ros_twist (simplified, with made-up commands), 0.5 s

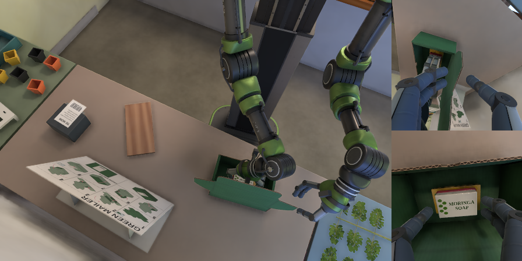R 494 19 929, -1 0 -100, -2 100 0, 84, tips 0 -51 145, 12 50 147, -12 50 147. L 559 188 1080, 12 -45 -88, 97 24 0, 32, tips 0 25 146, 12 -24 146, -12 -24 146. Base. Camera 820 -75 1936, -42 -13 -90, -30 95 1

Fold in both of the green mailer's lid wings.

right_twist: {linear: {x: -0.022, y: -0.001, z: 0.108}, angular: {x: 0.09, y: -0.08, z: 0.11}}
right_gripper: {position: 0.084}
right_thumb: {thumb_x: 0.000, thumb_y: 0.000, thumb_z: 0.000}
right_index: {index_x: 0.000, index_y: 0.000, index_z: 0.000}
right_middle: {middle_x: 0.000, middle_y: 0.000, middle_z: 0.000}
left_twist: {linear: {x: 0.000, y: 0.000, z: 0.000}, angular: {x: 0.00, y: 0.00, z: 0.00}}
left_gripper: {position: 0.032}
left_thumb: {thumb_x: 0.000, thumb_y: 0.000, thumb_z: 0.000}
left_index: {index_x: 0.000, index_y: 0.000, index_z: 0.000}
left_middle: {middle_x: 0.000, middle_y: 0.000, middle_z: 0.000}
cmd_vel: {linear: {x: 0.000, y: 0.000}, angular: {z: 0.000}}
